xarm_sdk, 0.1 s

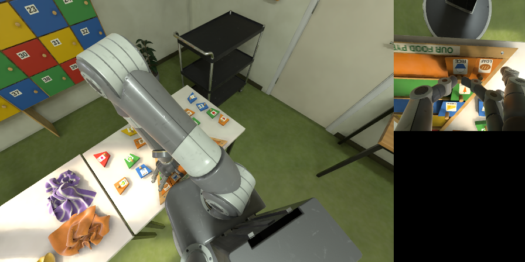R 318 120 63, -1 2 -100, -29 96 2, 6, tips 0 -16 174, 30 99 175, 0 13 177, -30 99 175. Base. Camera 1 126 945, 47 -24 -85, -45 -89 0
arm.set_servo_cartesian([318.1, 120.1, 62.6, 178.9, -0.2, -162.9])
arm.set_gripper_position(36)
arm.move_thumb(0.0, -16.5, 174.4)
arm.move_index(30.3, 99.4, 174.8)
arm.move_middle(0.0, 13.2, 176.9)
arm.move_ring(-30.3, 99.4, 174.8)
base.move(0.0, 0.0, 0.0)

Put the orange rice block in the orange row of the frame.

arm.set_servo_cartesian([318.2, 120.4, 63.0, 178.9, -0.2, -163.1])
arm.set_gripper_position(0)
arm.move_thumb(0.0, 2.6, 165.4)
arm.move_index(30.3, 99.1, 175.0)
arm.move_middle(0.0, -15.9, 161.9)
arm.move_ring(-30.3, 99.1, 175.0)
base.move(0.2, 0.0, 0.0)
